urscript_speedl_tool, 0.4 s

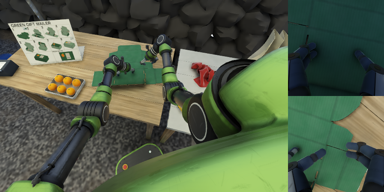R 33 697 696, -13 95 27, 90 0 45, 45, tips 0 -32 130, 12 30 131, -12 30 131. L -146 723 622, -11 91 40, 98 4 18, 100, tips 0 59 145, 12 -58 146, -12 -58 147. Base. Head -29 60. Camera 1545, 0 87 50, 100 0 0

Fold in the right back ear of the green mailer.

speedl(in_tool([0.007, 0.067, 0.043, 0.28, -0.52, 0.85]), a=5) # right
rq_move(163) # right
set_thumb([0.000, 0.000, 0.000]) # right
set_index([0.000, 0.000, 0.000]) # right
set_middle([0.000, 0.000, 0.000]) # right
speedl(in_tool([0.000, 0.000, 0.000, 0.00, 0.00, 0.00]), a=5) # left
rq_move(82) # left
set_thumb([0.000, 0.003, -0.002]) # left
set_index([0.000, 0.000, 0.000]) # left
set_middle([0.000, 0.000, 0.000]) # left
set_base([0.000, 0.000, 0.000])
set_head([0.00, 0.00])
